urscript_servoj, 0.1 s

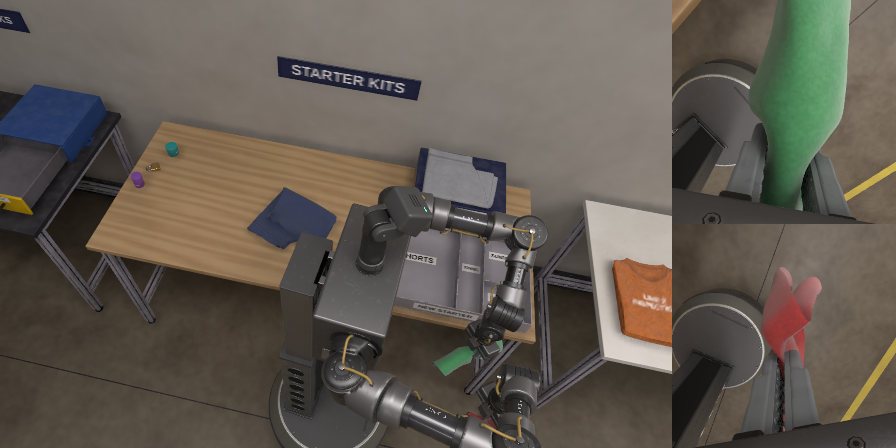R joints 104 17 -119 110 -63 4 -39, 477 -136 251, 0 0 -100, 64 -77 0, 4. L joints 92 8 -114 108 -67 -6 48, 436 75 187, 0 0 -100, 64 -77 0, 24. Torso joints 884. Base. Camera 103 -627 1681, -13 57 -81, 96 28 5
servoj([1.8119, 0.2893, -2.0760, 1.9168, -1.0909, 0.0779, -0.6817]) # right
rq_move(246) # right
servoj([1.6002, 0.1473, -1.9899, 1.8873, -1.1664, -0.1028, 0.8401]) # left
rq_move(200) # left
set_torso([0.884])
set_base([0.000, 0.000, 0.0000])

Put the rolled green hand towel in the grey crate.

servoj([1.8138, 0.2898, -2.0745, 1.9249, -1.0918, 0.0745, -0.6744]) # right
rq_move(242) # right
servoj([1.6017, 0.1477, -1.9892, 1.8956, -1.1678, -0.1065, 0.8461]) # left
rq_move(202) # left
set_base([0.038, 0.000, 0.0015])
